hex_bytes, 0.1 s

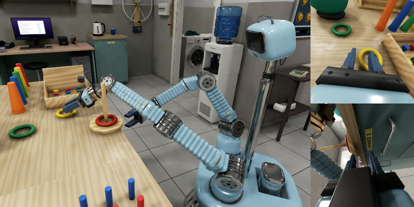R -122 487 872, -54 0 -84, 0 100 0, 42. L -393 406 840, -87 46 -16, -19 0 98, 38. Camera 459, 1 41 91, 100 -2 0

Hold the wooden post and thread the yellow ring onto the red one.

8008008008008008008CC7C07F9869800800800983
